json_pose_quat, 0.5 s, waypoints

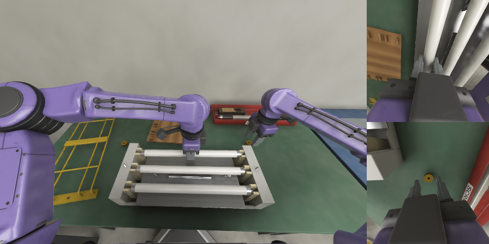R 459 -305 43, 1 0 -100, 99 12 1, 42. L 368 -25 80, 1 -1 -100, -100 3 -1, 25. Base. Head 0 46. Camera 129 0 490, 70 0 -72, 0 -100 0
{"right": {"position": [0.459, -0.305, 0.043], "rotation": [0.002, 0.664, 0.748, 0.003], "gripper": 0.042}, "left": {"position": [0.368, -0.025, 0.080], "rotation": [0.003, 0.697, -0.717, 0.008], "gripper": 0.025}, "base": [0.000, 0.000, 0.000], "head": [-0.001, 0.799]}

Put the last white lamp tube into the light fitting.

{"right": {"position": [0.460, -0.306, 0.042], "rotation": [0.002, 0.664, 0.748, 0.002]}, "left": {"position": [0.369, -0.024, 0.065], "rotation": [-0.002, 0.697, -0.717, 0.002], "gripper": 0.000}, "head": [-0.003, 0.800]}
